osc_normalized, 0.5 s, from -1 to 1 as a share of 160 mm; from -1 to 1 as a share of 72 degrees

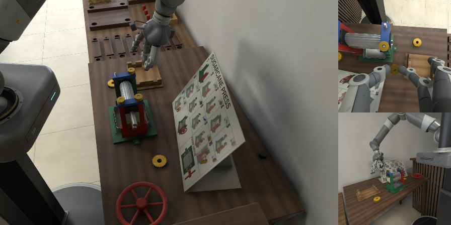R 368 431 207, -33 -10 -94, -33 94 2, 19, tips 0 -23 175, 30 95 176, 0 19 178, -30 94 176. Base. Camera 532 -427 845, -6 68 -73, 100 9 0

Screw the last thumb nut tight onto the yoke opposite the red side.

[-0.500, -0.216, 0.253, 0.000, 0.000, 0.000, 0.94, 0.000, 0.000, 0.000, 0.000, 0.000, 0.000, 0.000, 0.000, 0.000, 0.000, 0.000, 0.000, 0.000, 0.000, 0.000]
